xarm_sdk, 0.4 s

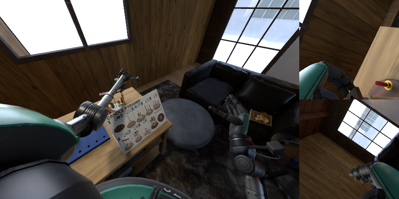R 468 -139 435, 64 75 16, 75 -65 10, 96, tips 15 -12 123, 21 106 124, 4 106 125, -13 107 122, -28 104 102. L 592 496 232, -21 27 -94, -76 -65 -2, 20, tips 15 -29 124, 24 -65 125, 6 -65 125, -10 -43 56, -22 -42 51. Base. Head 22 43. Camera 81 31 736, 67 27 -69, 37 -93 0
right.set_servo_cartesian([467.9, -139.0, 435.1, 31.8, -79.2, -162.4])
right.set_gripper_position(850)
right.move_thumb(15.0, -12.0, 123.1)
right.move_index(21.1, 105.7, 124.2)
right.move_middle(4.0, 106.3, 125.3)
right.move_ring(-12.5, 106.7, 121.6)
right.move_little(-28.1, 104.4, 102.2)
left.set_servo_cartesian([592.3, 496.2, 231.7, -178.6, 20.1, -48.7])
left.set_gripper_position(181)
left.move_thumb(15.0, -29.2, 124.1)
left.move_index(23.8, -64.5, 125.2)
left.move_middle(5.9, -64.9, 125.3)
left.move_ring(-10.0, -43.2, 56.0)
left.move_little(-22.1, -41.9, 50.8)
base.move(0.0, 0.0, 0.0)
head.move(22.0, 42.9)

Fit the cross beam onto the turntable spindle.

right.set_servo_cartesian([467.7, -138.9, 435.2, 31.8, -79.2, -162.4])
left.set_servo_cartesian([592.2, 496.1, 223.5, -178.5, 20.1, -48.7])
left.set_gripper_position(53)
left.move_thumb(16.9, -49.9, 117.6)
left.move_index(22.1, -52.9, 121.4)
left.move_middle(5.4, -54.9, 121.3)
left.move_ring(-10.2, -43.4, 55.9)
left.move_little(-21.8, -42.0, 50.7)
